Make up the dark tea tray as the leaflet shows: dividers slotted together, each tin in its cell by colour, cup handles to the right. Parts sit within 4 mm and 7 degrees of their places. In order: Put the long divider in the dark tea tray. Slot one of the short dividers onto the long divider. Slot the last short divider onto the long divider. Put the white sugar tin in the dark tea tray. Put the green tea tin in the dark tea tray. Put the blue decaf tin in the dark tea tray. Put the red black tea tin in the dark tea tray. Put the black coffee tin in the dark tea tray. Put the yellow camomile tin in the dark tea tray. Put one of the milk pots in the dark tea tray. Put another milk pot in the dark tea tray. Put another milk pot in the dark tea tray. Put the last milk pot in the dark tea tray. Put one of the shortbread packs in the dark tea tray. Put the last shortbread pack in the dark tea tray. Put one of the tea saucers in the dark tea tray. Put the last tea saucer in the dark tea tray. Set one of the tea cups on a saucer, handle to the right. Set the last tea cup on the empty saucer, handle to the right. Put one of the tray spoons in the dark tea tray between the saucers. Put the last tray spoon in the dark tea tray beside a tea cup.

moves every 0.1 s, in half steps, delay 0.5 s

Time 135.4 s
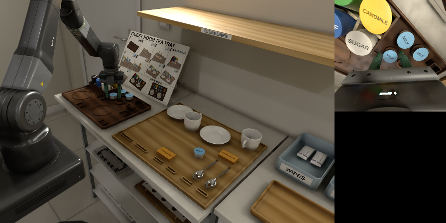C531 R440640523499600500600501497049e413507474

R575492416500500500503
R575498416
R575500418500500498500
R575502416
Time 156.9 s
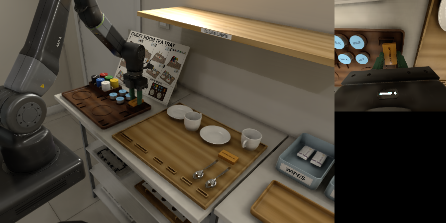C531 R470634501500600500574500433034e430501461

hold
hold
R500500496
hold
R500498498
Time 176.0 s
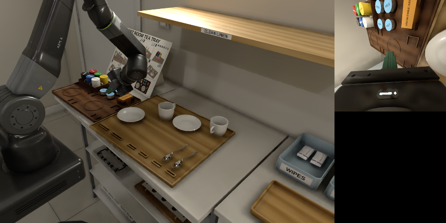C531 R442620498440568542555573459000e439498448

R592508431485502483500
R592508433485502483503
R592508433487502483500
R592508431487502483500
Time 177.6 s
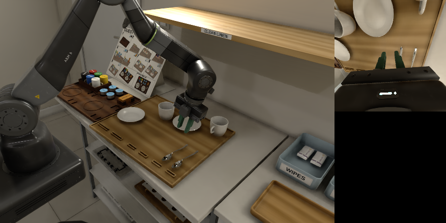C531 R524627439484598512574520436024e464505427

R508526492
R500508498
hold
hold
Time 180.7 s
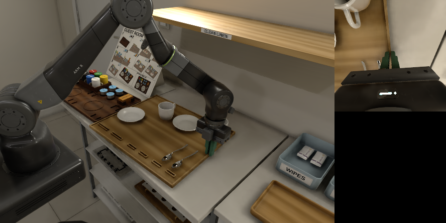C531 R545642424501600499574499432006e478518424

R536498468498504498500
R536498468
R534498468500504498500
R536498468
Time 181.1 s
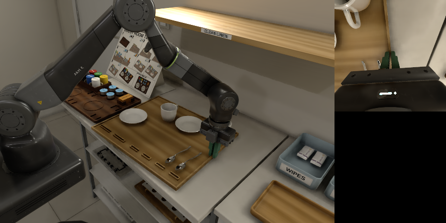C531 R549642420500600500574500432006e480520422

R536498468500504498500
R534496470
R530496472
R525496477
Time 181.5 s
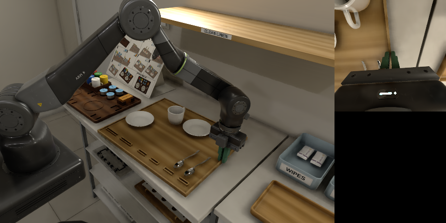C531 R556642414499600500573500432006e484525418

R521496481500504498500
R517496483
hold
hold
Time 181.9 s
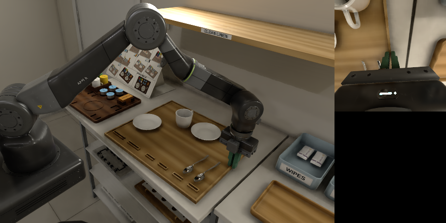C531 R564642408499600500572500431006e488530415

hold
R500496498500502498514
hold
hold
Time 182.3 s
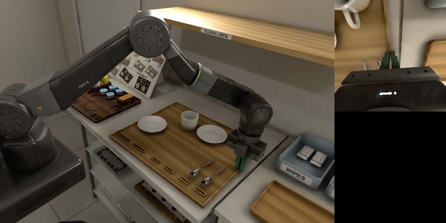C531 R568642404499600500571500430006e490533413

hold
R498494500
R498472502
R492448506
R469446524
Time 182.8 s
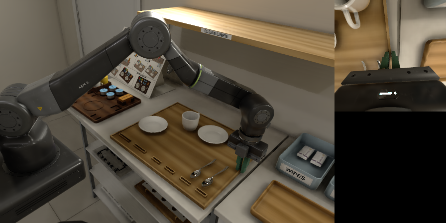C531 R569641404500600500571500430018e491533412

R443460547
R426478564500498500500
R420492569
R418500571
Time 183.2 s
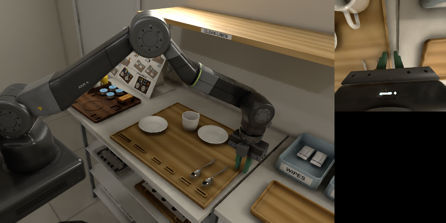C531 R569639404500600500571500429020e490532412

R418500571
R416500571
R416500571
R416500571
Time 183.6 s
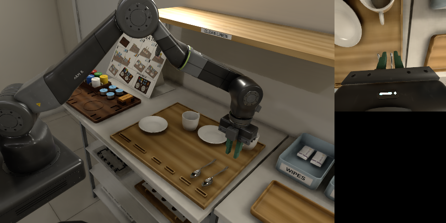C531 R559631413500600500571499430020e481520417

R418500571500498500500
R418500571
R416500571
R416502571
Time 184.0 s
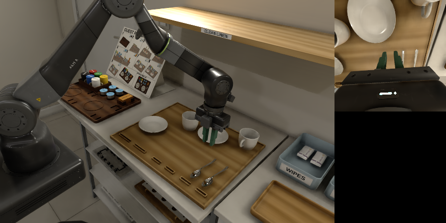C531 R541631429501600500571499430020e471511425

R418500571502498502500
R418500571
R418500571
R416502571
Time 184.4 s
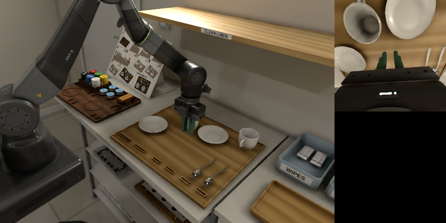C531 R524632444501600499572499431020e461505433

R418502571
R418500571
R418500571500498500500
R418502571
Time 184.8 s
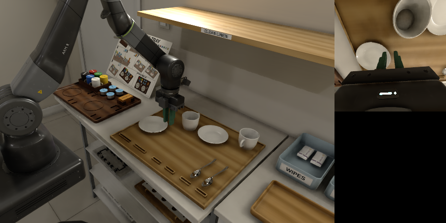C531 R508632458500600500572500431020e451501441

R418502571
R418502569
R422502568502498502500
R437502554
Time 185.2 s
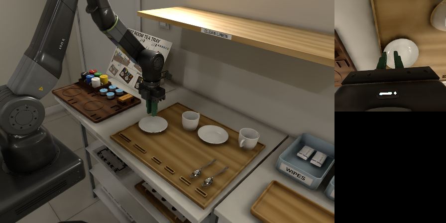C531 R488633476500600500572499431020e440499449

R454500539
R475500521
hold
hold
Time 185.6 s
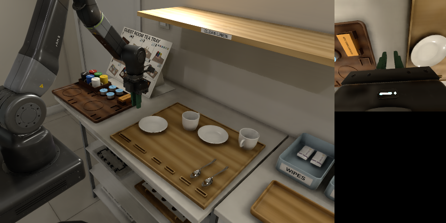C531 R470633492501600499573499432020e429499457

hold
hold
hold
R502498496
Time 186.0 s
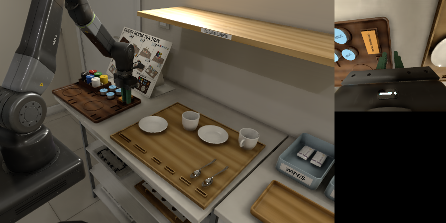C531 R460634501500600500574500432020e423500461

hold
hold
hold
R500516498
R502534496
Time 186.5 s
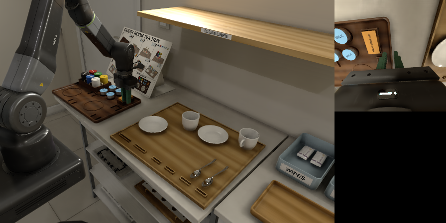C531 R460634501500600500574500432020e424500461

R502538496
R500530498
R500514498
R500504498
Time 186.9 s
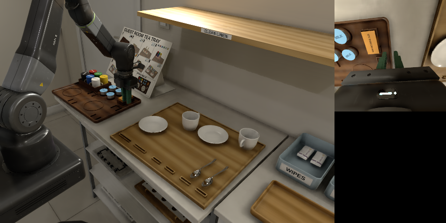C531 R460634501500600500574500432020e424500461

hold
R498498498500500498480
hold
hold
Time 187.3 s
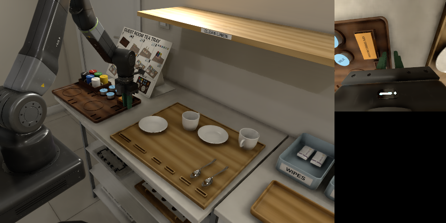C531 R460641501500600500574500432020e426504466

hold
hold
hold
hold
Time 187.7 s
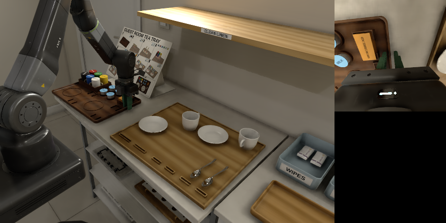C531 R461642501500600500574500432020e426504466

hold
R506500492
R513500485500502500500
R519500477
R524500471500504500500
R526500469500504500500
R526500469498504500500
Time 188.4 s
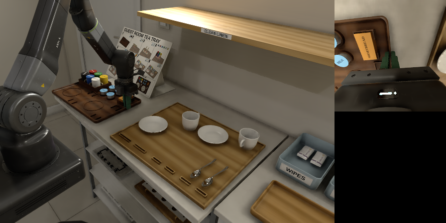C531 R460641501501600500574500432006e426504466

R528500470498506500500
R526500469
R524500471500506500500
R521498475500506500500
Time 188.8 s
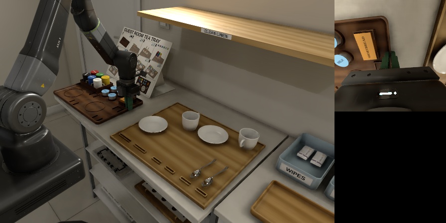C531 R463641498500600501573500431006e428503464

R519498477
R515498483498504498500
R509498488
R504498492500504500500
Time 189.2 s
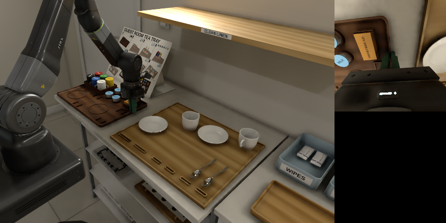C531 R468641493500600500572500430006e432503462

hold
hold
R500498498500500500500
hold
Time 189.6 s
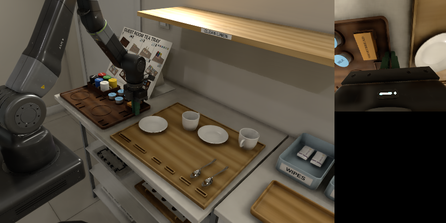C531 R472641489500600501570501429006e434503460

hold
hold
R500498498500500500500
hold
hold
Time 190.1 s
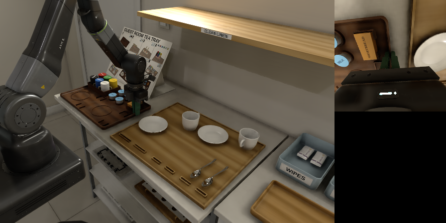C531 R472641488500600501570501429006e435503460

hold
R500498498500500500514
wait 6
R500486498500502498500
R500462496500504498500
R504450500502500500500
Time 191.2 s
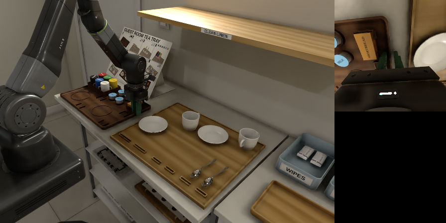C531 R472641488500600500570501429020e435503460

R512452505506494498500
R519462513512486497500
R525472519518478497500
R529482524524474497500
R531484526526474500503
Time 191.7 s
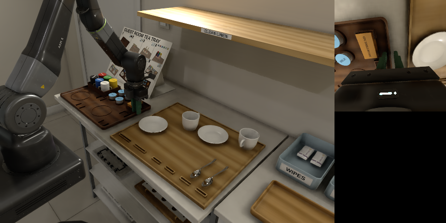C531 R472638488501600500569500428020e433501458

R528484528526474500500
R526486530526472500500
R524488529526472502500
R522490531526472504500
